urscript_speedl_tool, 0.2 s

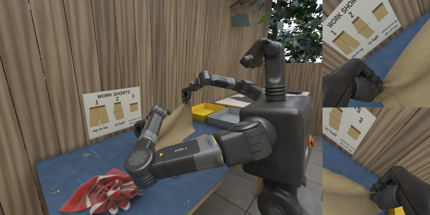R 161 260 1093, -14 98 15, -67 -21 71, 0, tips 17 37 124, 22 52 126, 5 49 126, -12 47 122, -28 49 109. L -110 392 838, -14 98 15, 67 21 -71, 0, tips 16 -37 124, 22 -51 126, 5 -49 126, -12 -47 121, -28 -49 109. Base. Camera 491, -1 26 97, 100 3 0

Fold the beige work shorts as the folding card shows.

speedl(in_tool([0.000, -0.010, -0.009, 0.00, 0.00, 0.00]), a=5) # right
rq_move(255) # right
set_thumb([0.000, 0.000, 0.000]) # right
set_index([0.000, 0.000, 0.000]) # right
set_middle([0.000, 0.000, 0.000]) # right
set_ring([0.000, 0.000, 0.000]) # right
set_little([0.000, 0.000, 0.000]) # right
speedl(in_tool([0.000, 0.008, -0.008, 0.00, 0.00, 0.00]), a=5) # left
rq_move(255) # left
set_thumb([0.000, 0.000, 0.000]) # left
set_index([0.000, 0.000, 0.000]) # left
set_middle([0.000, 0.000, 0.000]) # left
set_ring([0.000, 0.000, 0.000]) # left
set_little([0.000, 0.000, 0.000]) # left
set_base([-0.258, 0.000, 0.00])
